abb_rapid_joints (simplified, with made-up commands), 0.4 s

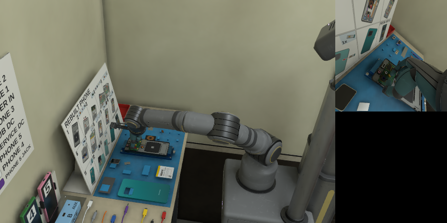R joints -50 48 -66 88 17 62 86, 537 -34 39, 13 14 -98, -8 -99 -15, 7, tips 14 26 90, 15 53 92, 5 36 62. Torso joints 419. Base. Camera 265 979 928, 12 -81 -57, -99 -16 3
MoveAbsJ [-49.6,48.3,-65.7,87.6,16.7,62.1,86.1], v10, fine, tool0;
g_MoveTo 6.6;
Set_thumb [14.4,25.8,90.4];
Set_index [14.6,53.4,92.1];
Set_middle [5.5,36.5,61.9];
Set_torso [419.4];
Set_base [0.0,0.0,0.0];

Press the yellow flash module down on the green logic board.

MoveAbsJ [-49.2,49.9,-64.1,88.9,17.7,59.2,86.5], v40, fine, tool0;
Set_thumb [15.1,26.2,90.3];
Set_index [14.4,53.1,92.0];
Set_middle [5.4,36.6,61.8];
